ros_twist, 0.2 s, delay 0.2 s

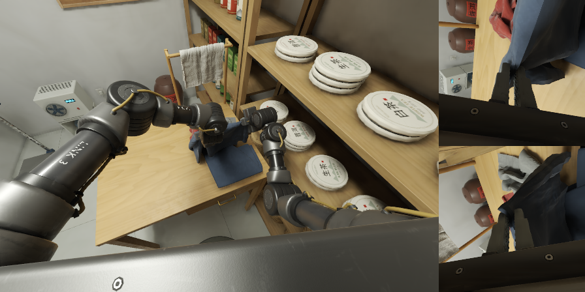R 697 -189 1024, 65 19 -74, -71 -21 -67, 9. L 633 25 1024, 65 19 -74, -71 -21 -67, 8. Base. Head -6 54. Camera 123 -7 1626, 58 -6 -81, -10 -100 0

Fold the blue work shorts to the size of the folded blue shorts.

right_twist: {linear: {x: -0.035, y: -0.011, z: -0.019}, angular: {x: 0.04, y: -0.04, z: 0.01}}
right_gripper: {position: 0.006}
left_twist: {linear: {x: -0.041, y: -0.011, z: -0.017}, angular: {x: 0.00, y: 0.00, z: 0.00}}
left_gripper: {position: 0.005}
cmd_vel: {linear: {x: 0.000, y: 0.000}, angular: {z: 0.00}}
head: {pan: 0.00, tilt: 0.00}
